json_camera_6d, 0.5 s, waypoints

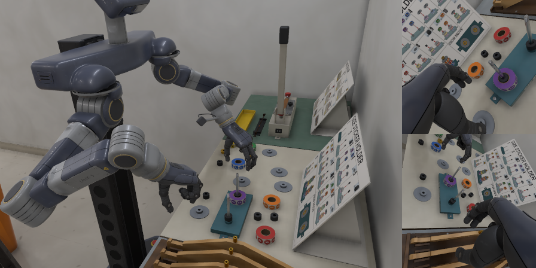R -50 168 764, 6 89 45, 79 -32 52, 44, tips 15 17 124, 24 76 125, 6 76 125, -10 40 66, -21 39 59. L 131 99 1084, 6 89 45, -76 -25 60, 76, tips 15 -1 124, 23 -92 125, 6 -92 125, -10 -41 66, -22 -39 59. Base. Camera 697, -5 -89 -45
{"right": {"position": [-0.050, 0.168, 0.764], "rotation": [-0.612, -0.322, 0.722, 0.788, -0.322, 0.525], "gripper": 0.044, "thumb": [0.015, 0.017, 0.124], "index": [0.024, 0.076, 0.125], "middle": [0.006, 0.076, 0.125], "ring": [-0.010, 0.040, 0.066], "little": [-0.021, 0.039, 0.059]}, "left": {"position": [0.131, 0.099, 1.084], "rotation": [-0.652, 0.371, -0.661, -0.756, -0.253, 0.604], "gripper": 0.076, "thumb": [0.015, -0.001, 0.124], "index": [0.023, -0.092, 0.125], "middle": [0.006, -0.092, 0.125], "ring": [-0.010, -0.041, 0.066], "little": [-0.022, -0.039, 0.059]}, "base": [0.000, 0.000, 0.000]}

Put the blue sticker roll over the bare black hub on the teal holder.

{"right": {"position": [-0.051, 0.168, 0.764], "rotation": [-0.612, -0.322, 0.722, 0.788, -0.321, 0.525], "gripper": 0.044, "thumb": [0.015, 0.016, 0.124], "index": [0.024, 0.076, 0.125], "middle": [0.006, 0.076, 0.125], "ring": [-0.010, 0.041, 0.065], "little": [-0.022, 0.039, 0.059]}, "left": {"position": [0.153, 0.087, 1.255], "rotation": [-0.836, 0.284, -0.470, -0.546, -0.346, 0.763], "gripper": 0.076, "thumb": [0.015, -0.001, 0.124], "index": [0.023, -0.092, 0.125], "middle": [0.006, -0.092, 0.125], "ring": [-0.010, -0.041, 0.065], "little": [-0.022, -0.039, 0.059]}, "base": [0.000, 0.000, 0.000]}
